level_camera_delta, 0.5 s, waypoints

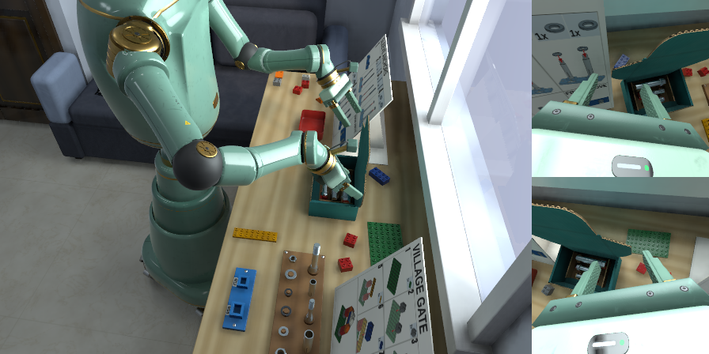R 223 785 751, 65 74 17, 26 0 -97, 75. L 268 784 1039, 56 75 -35, -53 0 -85, 75. Base. Camera 980, 0 71 70, 100 0 0

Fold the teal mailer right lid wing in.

R514517509500500500500 L514519482499501500500 B500500500
